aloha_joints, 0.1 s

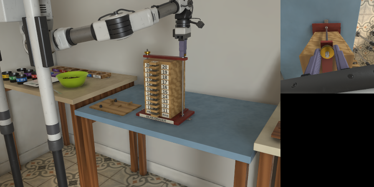R joints 81 99 -81 67 94 -102 -111, 661 -460 325, -2 0 -100, -99 -14 2, 30. Torso joints 673. Base. Camera -507 -945 535, 81 50 -30, 52 -85 -4
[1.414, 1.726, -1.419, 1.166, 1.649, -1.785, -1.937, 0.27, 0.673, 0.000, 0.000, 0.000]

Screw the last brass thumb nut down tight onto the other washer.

[1.411, 1.740, -1.437, 1.158, 1.668, -1.781, -1.660, 0.00, 0.672, 0.000, 0.000, 0.000]
